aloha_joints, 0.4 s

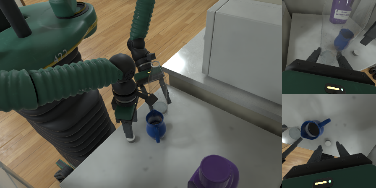R joints 19 87 71 95 -84 72 49, 457 4 102, -7 -2 -100, 42 -91 -2, 56. L joints 43 76 19 126 135 48 -36, 463 167 55, 66 -44 -61, -55 -84 1, 64. Torso joints 811. Camera 799 -276 695, -49 51 -71, 80 58 -14
[0.756, 1.331, 0.324, 2.201, 2.355, 0.843, -0.626, 0.58, 0.336, 1.516, 1.233, 1.660, -1.473, 1.262, 0.855, 0.50, 0.811]

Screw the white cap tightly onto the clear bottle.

[0.756, 1.332, 0.324, 2.201, 2.355, 0.845, -0.627, 0.49, 0.334, 1.516, 1.229, 1.661, -1.473, 1.261, 0.846, 0.50, 0.811]
